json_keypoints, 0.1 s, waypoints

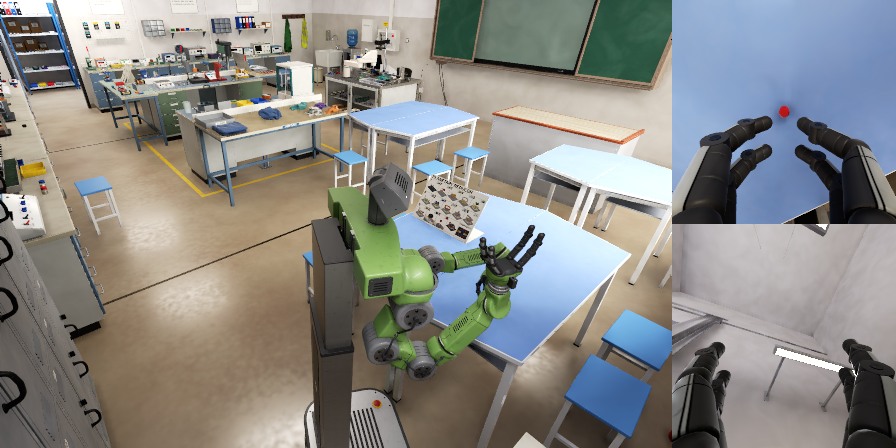R 325 -240 693, -9 -8 99, -99 -8 -9, 126, tips 18 -74 147, 18 74 147, -18 74 147, -18 -74 147. L 644 181 62, 0 0 -100, 5 -100 0, 27, tips 18 22 146, 18 -21 147, -18 -22 146, -18 21 147. Base. Camera -294 -953 1233, 17 84 -51, 98 -20 0
{"right": {"points": [335.3, -229.5, 574.1, 397.5, -233.9, 699.9, 252.5, -245.4, 686.5], "thumb": [18.4, -73.9, 146.6], "index": [18.4, 73.8, 146.7], "middle": [-18.4, 73.8, 146.7], "ring": [-18.4, -73.8, 146.7]}, "left": {"points": [644.5, 180.6, 182.1, 645.4, 157.6, 62.0, 643.0, 204.2, 62.1], "thumb": [18.3, 21.6, 146.4], "index": [18.4, -21.1, 146.6], "middle": [-18.4, -21.6, 146.4], "ring": [-18.4, 21.3, 146.8]}, "base": [0.0, 0.0, 0.000]}

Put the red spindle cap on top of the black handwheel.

{"right": {"points": [335.5, -229.5, 574.0, 397.8, -234.0, 699.8, 252.8, -245.5, 686.4], "thumb": [18.4, -73.8, 146.7], "index": [18.4, 73.6, 146.7], "middle": [-18.4, 73.6, 146.7], "ring": [-18.4, -73.6, 146.7]}, "left": {"points": [639.6, 181.6, 147.1, 640.5, 158.7, 27.0, 638.1, 205.2, 27.1], "thumb": [18.3, 21.8, 146.3], "index": [18.4, -21.4, 146.7], "middle": [-18.4, -22.0, 146.8], "ring": [-18.4, 21.6, 146.9]}, "base": [0.6, 0.7, 0.000]}
